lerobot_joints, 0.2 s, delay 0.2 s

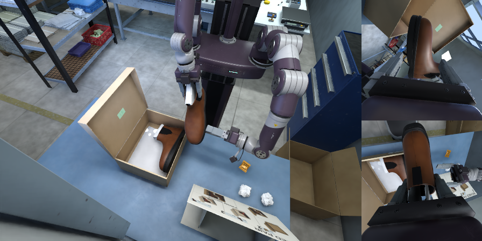R joints -9 9 16 129 41 24 -28, 354 -81 1174, 9 28 -96, -2 96 28, 61. L joints 10 73 17 73 -114 -88 -40, 432 45 1056, -21 -97 -15, 52 -25 82, 94. Torso joints 905. Base. Camera 905 23 1727, -57 -15 -80, -31 95 4
{"right_j1.pos": -9.3, "right_j2.pos": 8.8, "right_j3.pos": 16.0, "right_j4.pos": 128.6, "right_j5.pos": 40.5, "right_j6.pos": 23.9, "right_j7.pos": -28.3, "right_grip.pos": 65, "left_j1.pos": 9.7, "left_j2.pos": 72.6, "left_j3.pos": 17.3, "left_j4.pos": 73.2, "left_j5.pos": -113.6, "left_j6.pos": -87.7, "left_j7.pos": -40.3, "left_grip.pos": 100, "t1.pos": 905.5, "forward.pos": 0.0, "left.pos": 0.0, "turn_left.pos": 0.0}

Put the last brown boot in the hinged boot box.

{"right_j1.pos": -9.3, "right_j2.pos": 8.4, "right_j3.pos": 16.1, "right_j4.pos": 128.7, "right_j5.pos": 41.0, "right_j6.pos": 24.1, "right_j7.pos": -28.7, "right_grip.pos": 55, "left_j1.pos": 9.8, "left_j2.pos": 72.6, "left_j3.pos": 17.3, "left_j4.pos": 73.3, "left_j5.pos": -113.6, "left_j6.pos": -87.7, "left_j7.pos": -40.4, "left_grip.pos": 100, "t1.pos": 905.6, "forward.pos": 12.1, "left.pos": -22.3, "turn_left.pos": -11.6}
